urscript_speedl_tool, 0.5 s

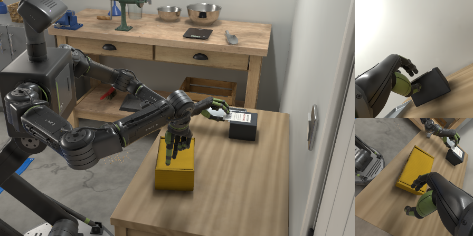R -5 713 1085, -13 96 -24, 15 26 95, 52, tips 15 13 124, 24 80 125, 6 80 125, -10 40 66, -21 39 60. L 219 794 1543, 90 40 -17, -39 92 7, 26, tips 15 -27 124, 24 -67 125, 6 -67 125, -10 -40 67, -21 -39 60. Base. Camera 871, 1 47 88, 100 -3 0

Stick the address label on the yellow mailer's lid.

speedl(in_tool([0.000, 0.000, 0.000, 0.00, 0.00, 0.00]), a=5) # right
rq_move(116) # right
set_thumb([0.000, 0.000, 0.000]) # right
set_index([0.000, 0.000, 0.000]) # right
set_middle([0.000, 0.000, 0.000]) # right
set_ring([0.000, 0.000, 0.000]) # right
set_little([0.000, 0.000, 0.000]) # right
speedl(in_tool([0.000, 0.000, 0.000, 0.00, 0.00, 0.00]), a=5) # left
rq_move(231) # left
set_thumb([0.000, -0.013, 0.000]) # left
set_index([0.000, 0.010, 0.000]) # left
set_middle([0.000, 0.013, 0.000]) # left
set_ring([0.000, 0.000, 0.000]) # left
set_little([0.000, 0.000, 0.000]) # left
set_base([0.000, 0.000, 0.000])
